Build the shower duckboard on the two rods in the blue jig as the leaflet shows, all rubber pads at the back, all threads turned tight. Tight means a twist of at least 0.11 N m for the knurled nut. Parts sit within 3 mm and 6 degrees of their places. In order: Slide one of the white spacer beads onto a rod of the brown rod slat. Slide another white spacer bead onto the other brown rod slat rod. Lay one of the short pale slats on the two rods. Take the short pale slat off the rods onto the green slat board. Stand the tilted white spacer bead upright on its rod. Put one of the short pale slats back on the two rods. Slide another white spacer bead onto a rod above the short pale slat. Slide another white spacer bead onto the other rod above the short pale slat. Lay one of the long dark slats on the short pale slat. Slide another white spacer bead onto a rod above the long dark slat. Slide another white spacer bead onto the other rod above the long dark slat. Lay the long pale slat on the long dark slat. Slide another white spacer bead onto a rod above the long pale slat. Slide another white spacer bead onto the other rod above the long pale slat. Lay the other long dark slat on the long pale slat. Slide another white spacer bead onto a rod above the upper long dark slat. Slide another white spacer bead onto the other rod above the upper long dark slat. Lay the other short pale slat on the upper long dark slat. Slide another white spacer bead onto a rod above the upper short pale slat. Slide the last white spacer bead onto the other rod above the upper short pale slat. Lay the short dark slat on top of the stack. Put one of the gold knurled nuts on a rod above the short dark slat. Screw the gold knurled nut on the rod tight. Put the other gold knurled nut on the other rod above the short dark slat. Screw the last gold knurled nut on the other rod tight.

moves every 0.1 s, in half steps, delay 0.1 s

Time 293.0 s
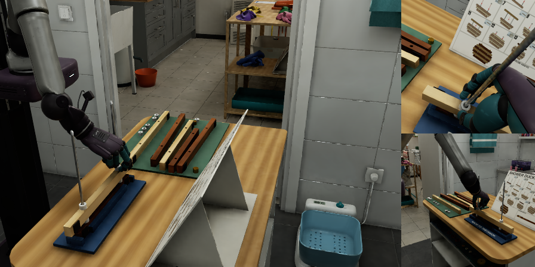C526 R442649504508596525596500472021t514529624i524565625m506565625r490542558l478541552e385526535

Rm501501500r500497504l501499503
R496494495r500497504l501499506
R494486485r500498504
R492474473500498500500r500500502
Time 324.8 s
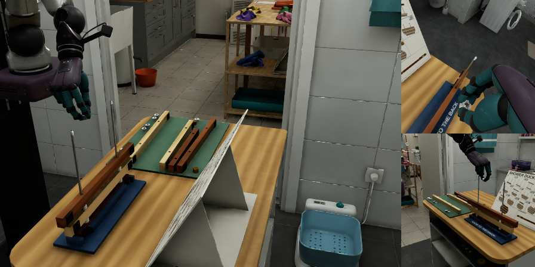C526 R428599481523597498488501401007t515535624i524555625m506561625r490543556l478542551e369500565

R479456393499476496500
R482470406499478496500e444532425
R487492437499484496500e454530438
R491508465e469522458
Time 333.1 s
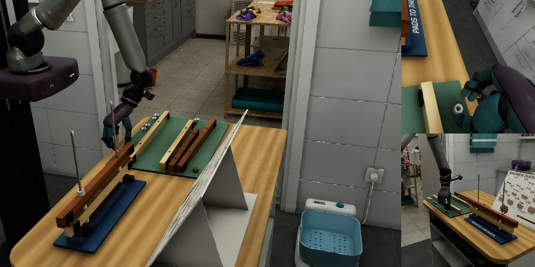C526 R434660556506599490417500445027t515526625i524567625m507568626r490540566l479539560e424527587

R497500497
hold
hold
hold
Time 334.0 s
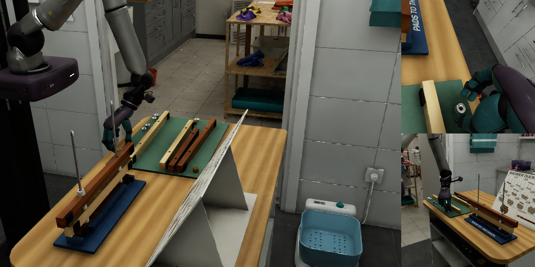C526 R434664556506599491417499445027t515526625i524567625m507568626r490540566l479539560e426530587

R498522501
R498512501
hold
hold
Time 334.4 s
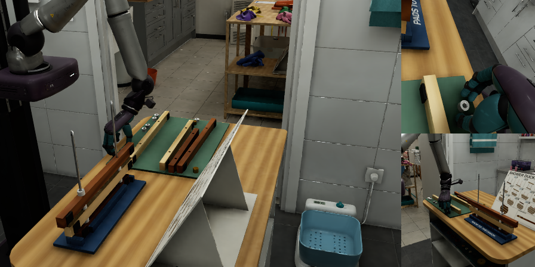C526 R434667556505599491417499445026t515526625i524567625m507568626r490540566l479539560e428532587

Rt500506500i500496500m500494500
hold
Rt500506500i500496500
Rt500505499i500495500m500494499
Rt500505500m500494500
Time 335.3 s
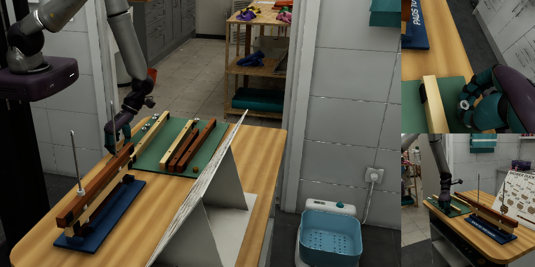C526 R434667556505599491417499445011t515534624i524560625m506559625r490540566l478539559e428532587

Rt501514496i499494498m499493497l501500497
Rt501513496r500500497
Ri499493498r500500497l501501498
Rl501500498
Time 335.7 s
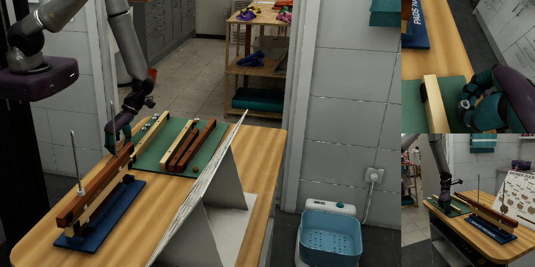C526 R434667556506599491417499445008t515535624i524559625m506558625r490540562l479540556e428532587

Rr500500497l500500498
Rr500500497l500500498
hold
R497492499r500501497l500501498
R497480499
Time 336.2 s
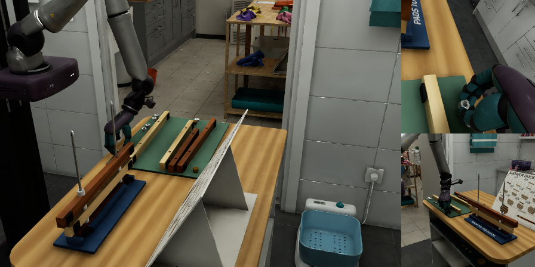C526 R434667556505599491417499445008t515535624i524559625m506558625r490540559l479540554e428532587

R497456499
R497432499r500501499l500501498
R498412488499494498500e445434506
R500402472497486499500
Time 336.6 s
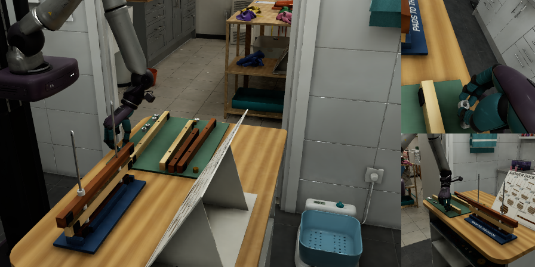C526 R434658556506599491417500444008t515535624i524559625m506558625r490541557l478541552e421523587

R500398455497474499500t500512496r499501499
R502402437497466497500
R501406427496458495500
R502410425494456496500
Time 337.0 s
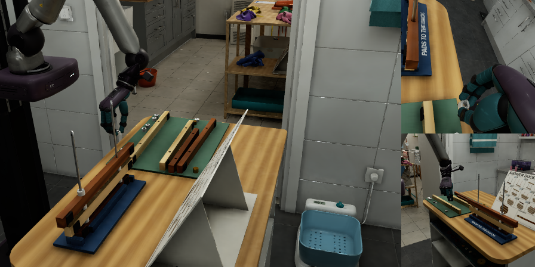C526 R435640547509599490427500431008t515535624i524559625m506558625r490542556l478542551e406510586

R502410425494456496500
R502408425496456495500
R501408423496456495500
R503408422495456493500
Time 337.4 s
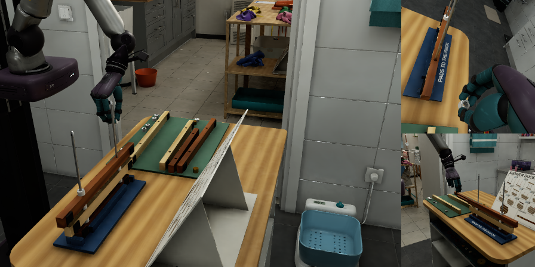C526 R436623534514599491450500414008t515535624i524559625m506558625r490542556l478542551e390501585

R501408423495456493500
R501408423497456493500
R501408423498456494500
R501408423498456494500
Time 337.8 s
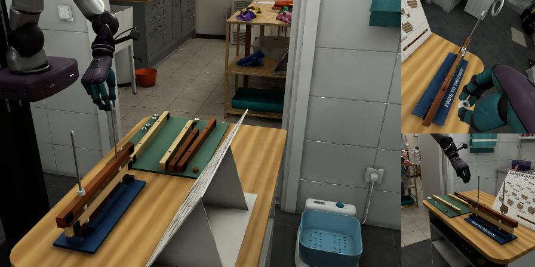C526 R437605518521598496479500402008t515535624i524559625m506558625r490542556l478542551e375496586

R503418428498458494500
R502436437498464494500
R502462452499472496500
R500490470499484496500
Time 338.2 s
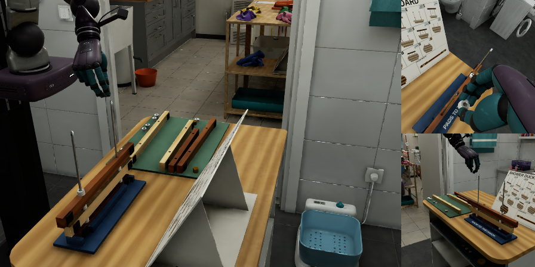C526 R438593507524597500500500400008t515535624i524559625m506558625r490542556l478542551e368495585

R499506485499492498500
R499510496
R497504499500498500500
hold
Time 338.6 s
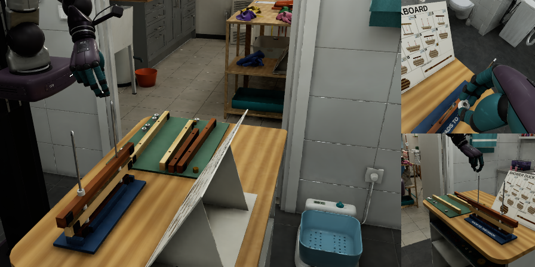C526 R438594505525597501505499400008t515535624i524559625m506558625r490542556l478542551e369495584

R498500501
hold
hold
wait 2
R508500499
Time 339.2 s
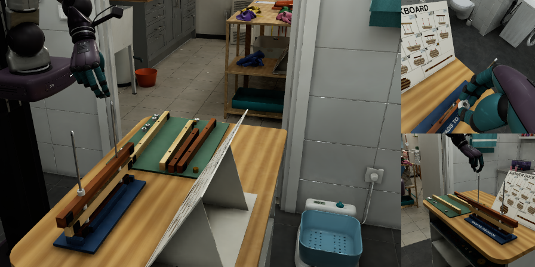C526 R438594505525597501506500400008t515535624i524559625m506558625r490542556l478542551e369495584

R518502497501500502500
R520504497
R514506497
R504510499
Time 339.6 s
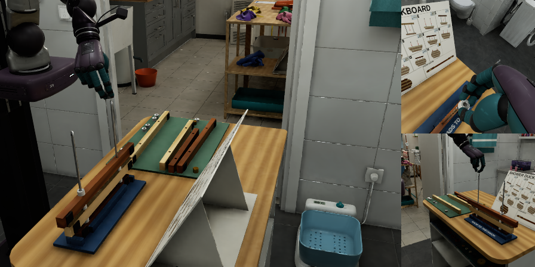C526 R441595504524597501506500400008t515535624i524559625m506558625r490542556l478542551e371496582

R500514500
R498520501
R498530501
R496550501e536510493
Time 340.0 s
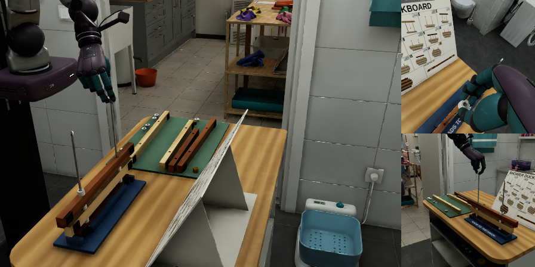C526 R441599504524597501506500400008t515535624i524559625m506558625r490542556l478542551e374496580

R498572501
R498590501
R498600501
R496606501
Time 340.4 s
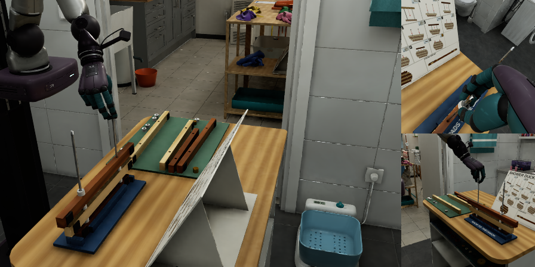C526 R441614504524597501506500400008t515535624i524559625m506558625r490542556l478542551e386501578

R497608503
R499600503e660594558
R498586501e640600555
R497564499e597582537
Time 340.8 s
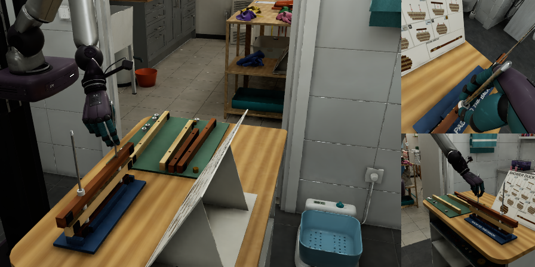C526 R441633504524597502506500400008t515536624i524559625m506559625r490542556l478542551e413516586

R497544499e564560523
R497522499e532532512
hold
R498502501
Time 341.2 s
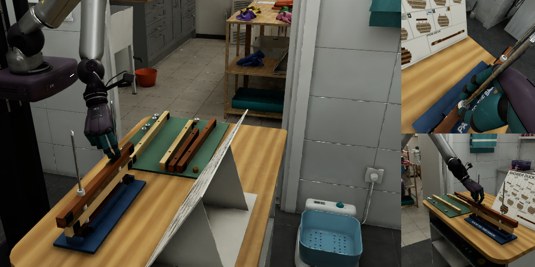C526 R441638504524597501506500400008t515536624i524559625m506559625r490542556l478542551e421523589

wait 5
R498502501
hold
hold
Rt501509497i499495498m500495498r500501500
Rt500503499i499498499m500498499
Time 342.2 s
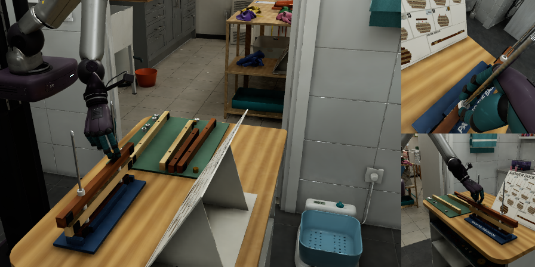C526 R441638504524597501506500400008t515536624i524559625m506558625r490542556l478542551e421524590

Rt500499500i500501500m500501500r500499500
Rt500497500i500503500m500504500r500499500
Rt500495500i500505500m500506500
Rt500492500i500508500m500510501r500499504l500499504
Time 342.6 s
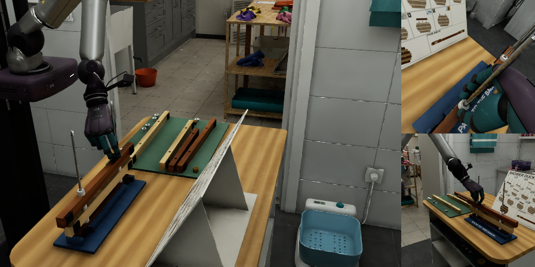C526 R441639504524597501506500400014t515532624i524562625m506561624r490542556l478542551e422524590

Rm500510501r500499503l500499503
Ri500503500m501509501r500499507l501498506
R496498500m501507501l500500503
R487492500l500500503
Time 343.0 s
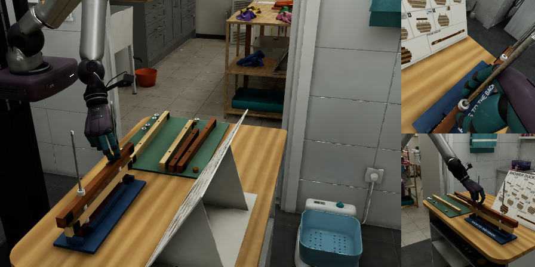C526 R441639504524597501506500400028t515526624i524568625m506569624r490540563l478540556e421524590

R477486500m501504501r500500502l500500502
R462476506500496500500m500499501r500500502
R454470515501492502500m500496500r500500502
R461480538500484504500l501500501
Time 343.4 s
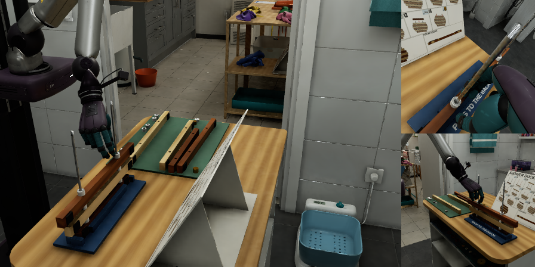C526 R436635505523597502508500400029t515525624i524568625m507571626r490540565l478540558e419520591

R477494558498476505500r500500501
R491508580498468505500
R498516592498462505500l500499501e516520571
R500520598496460506500e513522574
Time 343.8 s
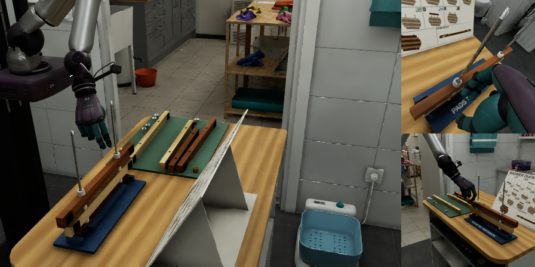C526 R433636521519598505529499404028t515525624i524568625m507569625r490540566l479539559e420522602

R500520598496460506500e509524576
R505520599496460506500
R510520596496458506500
R517522596496458506500
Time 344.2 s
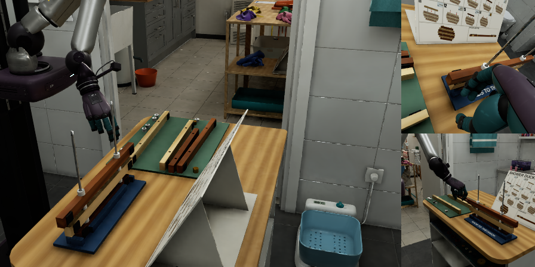C526 R434639537514599505550498413028t515525624i524568625m507569625r490540566l478539560e421527616

R520522595496460506500
R527522595496460506500
R530520593493460505500e480524573
R535520589493458503500
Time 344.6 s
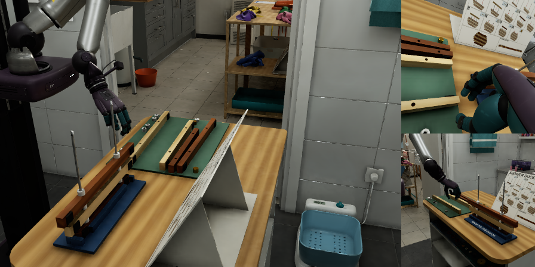C526 R439644556508600504573497431028t515525624i524568625m507569625r490540566l478539560e419532631

R540520590494458502500
R544522588494458502500
R544522588494460502500
R544522588493460503500e470522556
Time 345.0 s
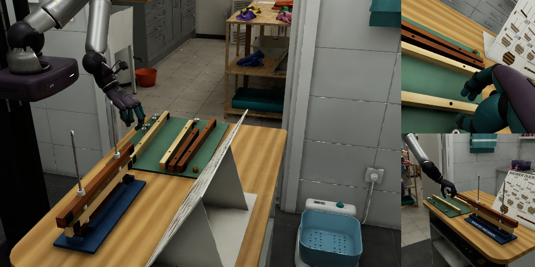C526 R447648573506600502588496453028t515525624i524568625m507569625r490540566l478539560e414537643

R544522588493460503500
R537530578494464500500
R531540565496470500500
R518542542497480499500
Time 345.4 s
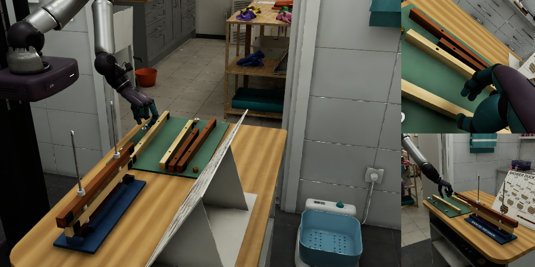C526 R454653585505600499596495471028t515525624i524568625m507569625r490540566l478539560e410543652

R510534520
R500520506500496500500
R500508500
R497502499
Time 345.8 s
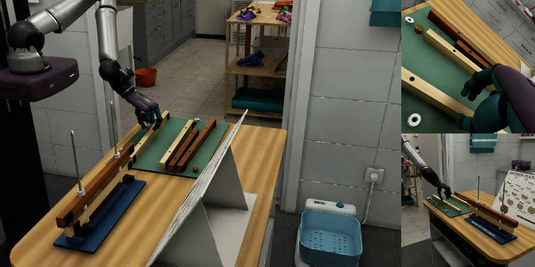C526 R455658588505600498597495476028t515525624i524568625m507569625r490540566l478539560e411548655

hold
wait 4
R499498496
hold
hold
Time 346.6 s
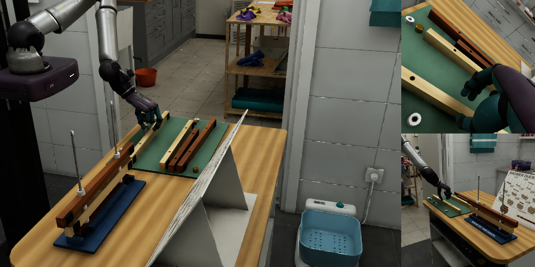C526 R455658588505600499597495476028t515525624i524568625m507569625r490540566l478539560e411549655

R497498499
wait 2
R497504499
R497512499
R497522499
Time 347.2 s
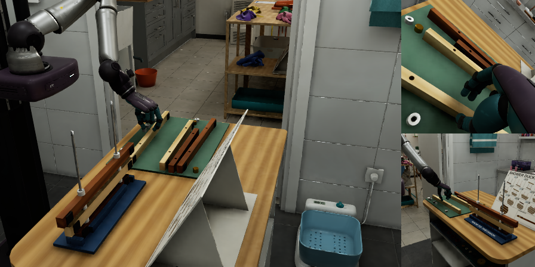C526 R455659588505600499597495476028t515525624i524568625m507569625r490540566l478539560e412550655

R499528498
R499528498
R497522499
R497512499
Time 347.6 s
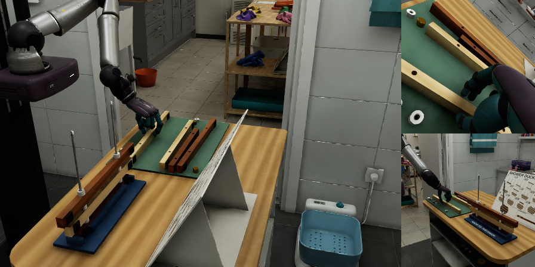C526 R455664588505600499597495476028t515525624i524568625m507569625r490540566l478539560e414555656

hold
hold
Rt500505500i500495500m500494500
Rt501502500i500498500m500499500
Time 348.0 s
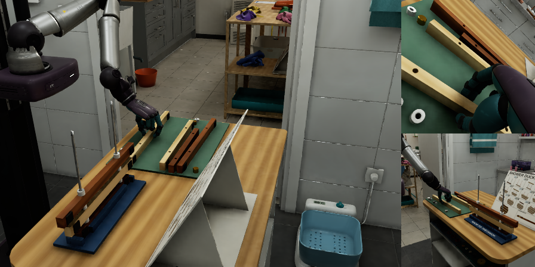C526 R455664588505600499597495476023t515527624i524565625m507566625r490540566l478539560e414556656

Rt501506499i500498500m499497499r500500499l501501499
Rt500503500i500496500m500495500r500499500l501500500
Rm500495500r500500501
Rt500502501r500500501
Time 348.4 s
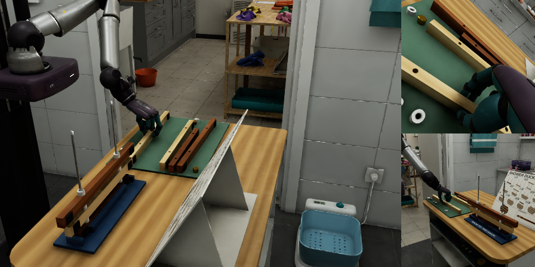C526 R455664588505600499597495476017t515531624i524562625m507562625r490540566l479539559e414556656

Rt500503500i500501500m500501500
Rt500502499i500499499m500498499r500500499
Rt501508498i499495499m499494498r500500497l500501498
Rt501514496i498491498m499491497l500500497
